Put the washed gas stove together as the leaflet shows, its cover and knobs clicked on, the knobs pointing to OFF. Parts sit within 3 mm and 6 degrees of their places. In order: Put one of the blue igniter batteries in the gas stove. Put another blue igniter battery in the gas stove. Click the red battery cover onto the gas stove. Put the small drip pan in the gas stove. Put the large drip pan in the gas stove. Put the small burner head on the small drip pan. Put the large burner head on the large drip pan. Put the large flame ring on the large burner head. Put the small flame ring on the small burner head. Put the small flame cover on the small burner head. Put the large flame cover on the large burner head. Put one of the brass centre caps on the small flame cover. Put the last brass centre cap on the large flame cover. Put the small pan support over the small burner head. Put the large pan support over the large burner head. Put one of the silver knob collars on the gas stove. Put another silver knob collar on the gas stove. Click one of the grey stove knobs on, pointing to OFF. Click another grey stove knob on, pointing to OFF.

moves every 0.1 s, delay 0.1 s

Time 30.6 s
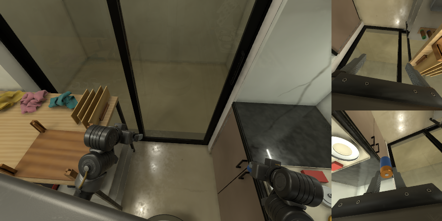C550 R590648305514583554403500524032e573646212 L460646341514581557403500524110e426645251

B500500491
B500500484
B500500477
R501500499 L501500500 B500500471
B500500465
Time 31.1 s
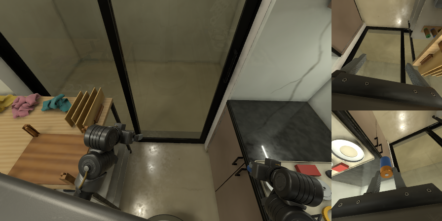C550 R590648305514583554403500524032e573646213 L460646341514581557403500524110e426645251

B500500459
B500500453
B500500447
L501499500 B500500443
R501499499 B500500438
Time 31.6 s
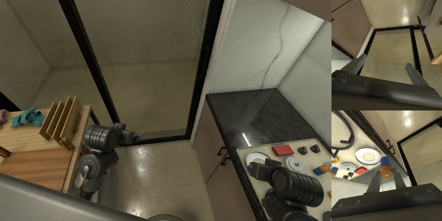C550 R590648305514583554403500524032e573646213 L460646341514581557403500524110e426645250

B500500433
B500500429
B500500425
R500500500500501500500 B500500422
B500500419
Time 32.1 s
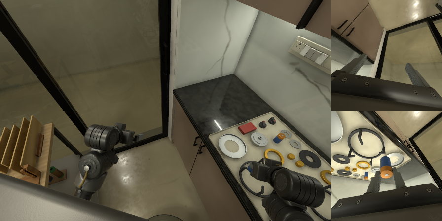C550 R590648305514583554403500524032e573646214 L460646341514581557403500524110e425645250

L501500500 B500500416
R500499499 B500500414
B500500413
B500500412
B500500411
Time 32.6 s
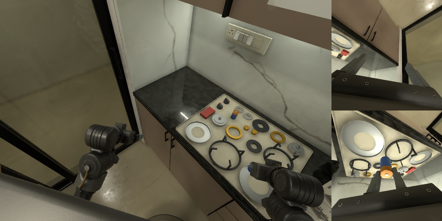C550 R590648305514583554403500525032e573646214 L460646341514581557403500524110e425645250

B500500410
B500500411
B500500413
B500500414
B500500417
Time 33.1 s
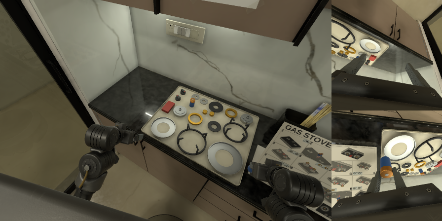C550 R590648305514583554403500525032e573646214 L460646341514581557403500524110e425645250

B500500419
B500500421
B500500426
B500500429
L499500499 B500500433
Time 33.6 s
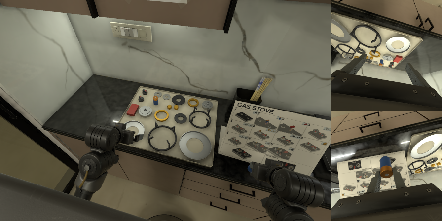C550 R590648305514583554403500525032e573646214 L460646341514581557403500524110e425645250

B500500439
B500500444
B500500449
B500500454
R499500501 L499500500 B500500459
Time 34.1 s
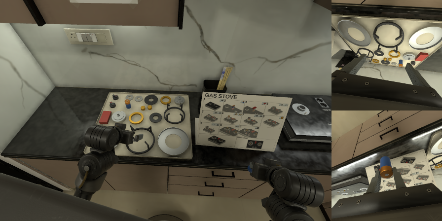C550 R590648305514583554403500525032e573646212 L460646341514581557403500524110e426645252

B500500466
B500500472
B500500478
B500500485
R499499500500499500500 L499500500 B500500492
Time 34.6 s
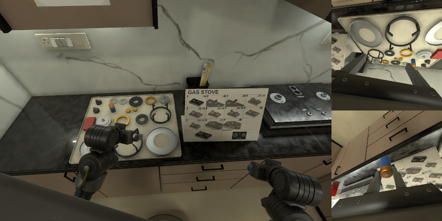C550 R590648305514583554403500525032e573646212 L460646341514581557403500524110e426645252

hold
hold
hold
L491504513499500500460
L482509527497500501460
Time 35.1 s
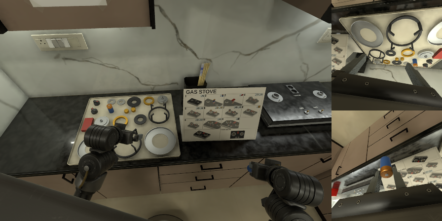C550 R590648305514583554403500524032e573646212 L460646341514581557403500524110e426645252

L474513540496500501460
L469516548495500502460
L465517552494499502460
L463517553494499502471
L463517553495499502500
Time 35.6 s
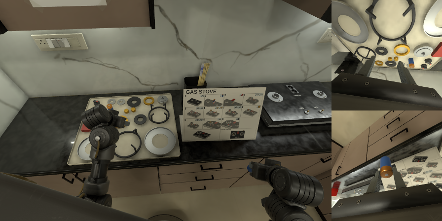C550 R590648305513583554403500524032e572646212 L443655366513587548403501524047e444643274

L464517553495499502500
L464517553495500502500
L464517553495500502500
L465516552495499502500
L465515551495499502500
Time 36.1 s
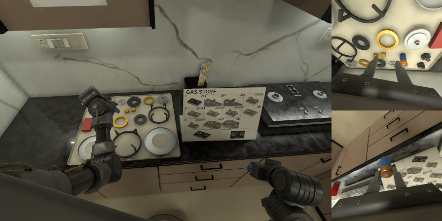C550 R590648305513583554403500524032e572646212 L425664393510591540403501524047e446631302

L468514546496500502500
L472512539496500502500
L478509531
L483506524498499501500
L490503513
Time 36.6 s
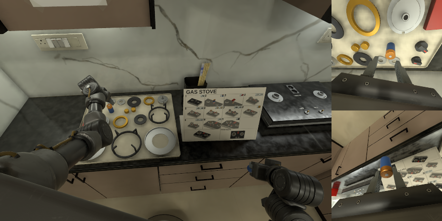C550 R590648305513583554403500524032e573646212 L412670412509594533403500524047e437614322

hold
hold
hold
hold
hold
hold
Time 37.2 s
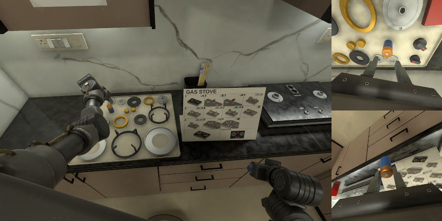C550 R590648305513583554403500524032e573646212 L411671413508594533403500523047e435612324

hold
hold
L501509499
L502518498
L503520499
L502515500
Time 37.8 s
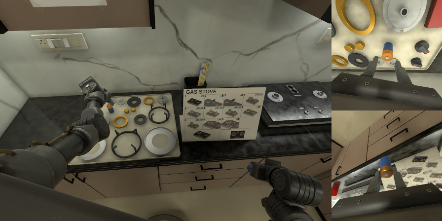C550 R590648305513583554403500524032e573646212 L412676413508594533403500523047e435613323

L500510500
L499506499
L499503500
L500502500500500500479
hold
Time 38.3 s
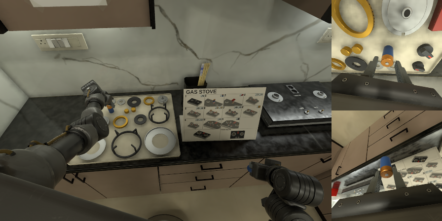C550 R590648305513583554403500524032e573646212 L412679413508594533403500523047e435612324

hold
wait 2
L500500499500500500493
L500500499500500500504
hold
hold
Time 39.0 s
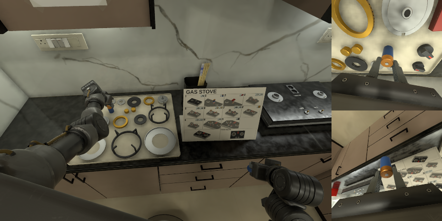C550 R590648305513583554403500524032e573646212 L412680413508594533403500523032e435612324

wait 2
L499489500
L500476499
L500460499501501500500
L504453495
L512456482503501499500
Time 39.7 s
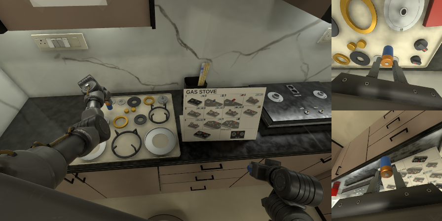C550 R590648305514583554403500524032e573646212 L412666412508594534403500524032e436614322

L522466466504502498500
L529479454505502498500
L532488449504502498500
L534493446504501497500
L533494447504501498500
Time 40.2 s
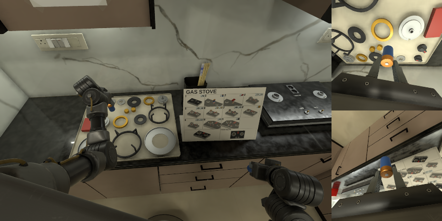C550 R590648305514583554403500524032e573646212 L425655393512591540404501526032e443629306

L533494446504501498500
L532494446504501498500e500523447
L532493447506500499500e497520444
L533493447507499499500
L532493448506499499500
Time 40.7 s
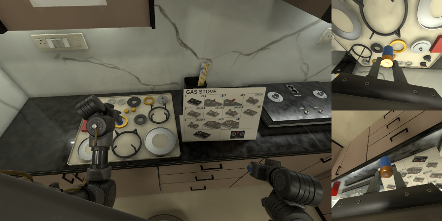C550 R590648305513583554403500524032e573646212 L443651363514586550404500527032e444644272

L531493450504499499500
L527494456
L523496462
L518497470501500499500
L515497477
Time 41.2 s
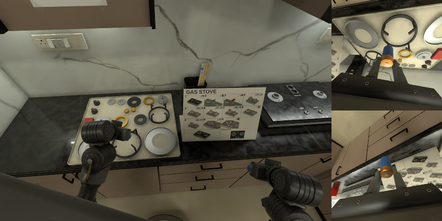C550 R590648305514583554403500524032e573646212 L456649343514584553403500526032e433646254

L510498486501499500500
hold
hold
hold
hold
